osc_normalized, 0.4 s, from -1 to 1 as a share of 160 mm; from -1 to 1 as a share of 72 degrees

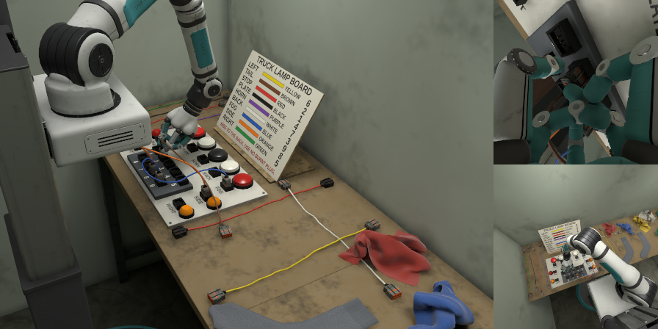R 333 310 65, -57 13 -81, 1 -99 -17, 28, tips 0 -34 146, 25 -8 108, -4 -5 133, -14 20 147, 20 7 93. Base. Camera -124 -1027 894, 41 73 -54, 87 -49 1

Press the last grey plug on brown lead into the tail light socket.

[0.076, -0.018, 0.235, 0.008, 0.003, 0.000, 0.64, 0.000, 0.000, 0.000, 0.000, 0.000, 0.000, 0.000, 0.000, 0.000, 0.000, 0.000, 0.000, 0.000, 0.000, 0.000, 0.000, 0.000, 0.000]
